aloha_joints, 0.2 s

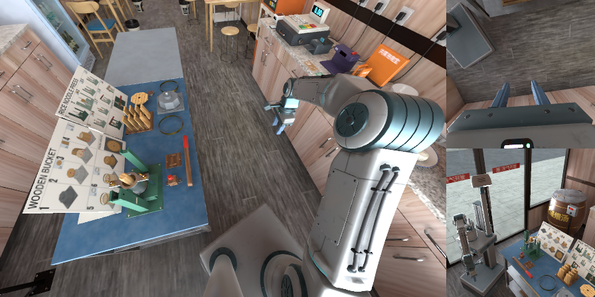R joints -43 42 10 83 -7 56 -100, 445 447 959, -1 0 -100, 43 90 0, 46. Torso joints 536. Base. Head 56 59. Camera -38 207 1532, 29 43 -85, 83 -56 0
[-0.750, 0.727, 0.167, 1.444, -0.126, 0.985, -1.754, 0.42, 0.536, 0.000, 0.000, 0.000, 0.973, 1.024]

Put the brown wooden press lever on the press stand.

[-0.750, 0.728, 0.166, 1.443, -0.126, 0.985, -1.753, 0.42, 0.536, 0.004, 0.000, 0.025, 0.973, 1.023]
